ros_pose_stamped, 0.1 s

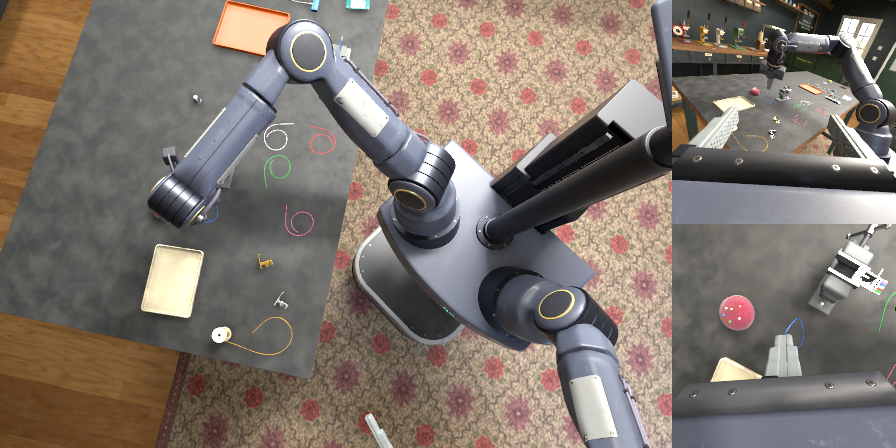R 433 -498 86, -3 -31 -95, -93 35 -9, 0. L 509 22 235, -24 -97 -7, -96 23 13, 110. Camera 374 -132 960, -14 -14 -98, -72 69 1
right_pose: {position: {x: 0.4327, y: -0.4983, z: 0.0857}, orientation: {x: 0.557, y: -0.816, z: 0.120, w: 0.099}}
right_gripper: {position: 0.0000}
left_pose: {position: {x: 0.5093, y: 0.0221, z: 0.2350}, orientation: {x: 0.486, y: -0.547, z: 0.384, w: 0.563}}
left_gripper: {position: 0.1100}

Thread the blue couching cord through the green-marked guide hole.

right_pose: {position: {x: 0.4228, y: -0.5002, z: 0.1000}, orientation: {x: 0.586, y: -0.780, z: 0.178, w: 0.128}}
